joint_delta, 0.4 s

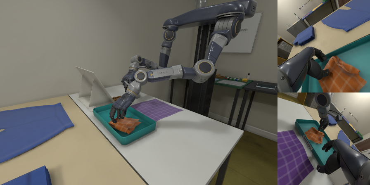R joints 48 14 -52 100 30 -71 -28, 487 -145 132, 7 5 -100, 83 55 9, 59, tips 15 10 124, 23 84 125, 6 84 125, -10 40 66, -22 39 59. L joints 2 48 -53 45 7 -50 61, 668 45 66, 7 -12 -99, -98 -22 -5, 34, tips 15 -22 124, 24 -71 125, 7 -72 125, -10 -40 66, -21 -39 59. Torso joints 670. Base. Camera 901 588 399, -52 -79 -32, -84 55 0

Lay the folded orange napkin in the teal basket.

R500500500500500500500499t500500500m500500500r500500500l500500500 L472501509441478525550501t500500500i500500500m500500500r500500500l500500500 B500500500
